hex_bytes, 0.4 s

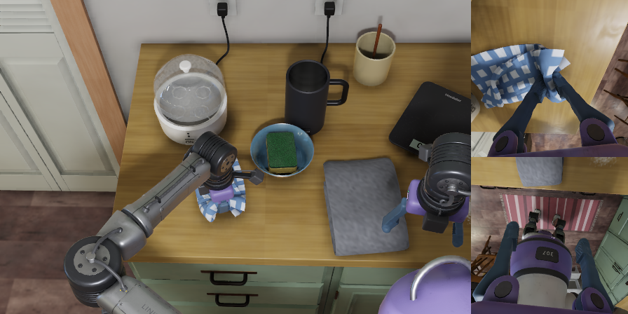R 267 926 425, 0 100 0, 97 0 -25, 100. L -91 1187 621, 0 100 0, 26 0 -96, 6. Camera 1228, -4 85 53, 100 5 0

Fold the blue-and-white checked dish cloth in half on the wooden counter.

8008008008008008000008F695D7E0808804465EFD
